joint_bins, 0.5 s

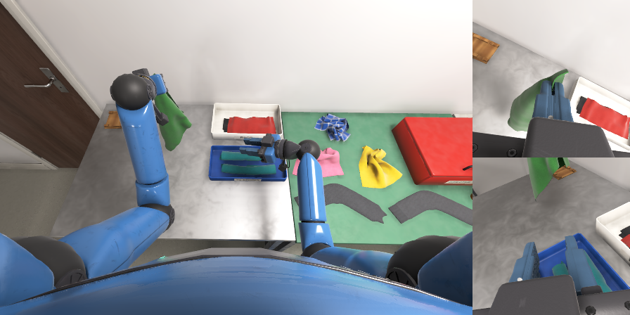R joints 2 2 101 64 -78 -69, 521 -35 235, 33 87 -37, 93 -37 -3, 34. L joints 1 21 128 -7 -96 13, 615 252 436, 79 14 -60, 25 -96 11, 2. Torso joints 832. Base. Head 0 60. Camera 97 0 891, 50 0 -87, 0 -100 0

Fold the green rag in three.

126 125 117 146 128 101 92 134 114 139 145 149 92 0 128 128 128 128 128 128
